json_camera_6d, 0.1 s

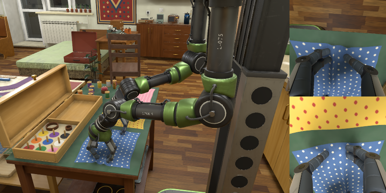R -139 163 1063, -1 91 42, 98 9 -16, 42, tips 0 -31 145, 12 27 146, -12 28 146. L -172 245 884, 0 91 41, -98 -8 16, 31, tips 0 23 145, 12 -27 146, -12 -23 146. Base. Camera 1371, 1 -91 -42
{"right": {"position": [-0.139, 0.163, 1.063], "rotation": [0.181, -0.412, 0.893, 0.983, 0.088, -0.159], "gripper": 0.042, "thumb": [0.000, -0.031, 0.145], "index": [0.012, 0.027, 0.146], "middle": [-0.012, 0.028, 0.146]}, "left": {"position": [-0.172, 0.245, 0.884], "rotation": [-0.179, 0.404, -0.897, -0.984, -0.076, 0.161], "gripper": 0.031, "thumb": [0.000, 0.023, 0.145], "index": [0.012, -0.027, 0.146], "middle": [-0.012, -0.023, 0.146]}, "base": [0.000, 0.000, 0.000]}

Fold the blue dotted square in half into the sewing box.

{"right": {"position": [-0.140, 0.163, 1.063], "rotation": [0.182, -0.413, 0.892, 0.983, 0.086, -0.161], "gripper": 0.051, "thumb": [0.000, -0.032, 0.145], "index": [0.012, 0.037, 0.147], "middle": [-0.012, 0.034, 0.147]}, "left": {"position": [-0.173, 0.246, 0.884], "rotation": [-0.179, 0.405, -0.897, -0.984, -0.078, 0.161], "gripper": 0.028, "thumb": [0.000, 0.023, 0.145], "index": [0.012, -0.022, 0.146], "middle": [-0.012, -0.022, 0.146]}, "base": [0.000, 0.000, 0.000]}
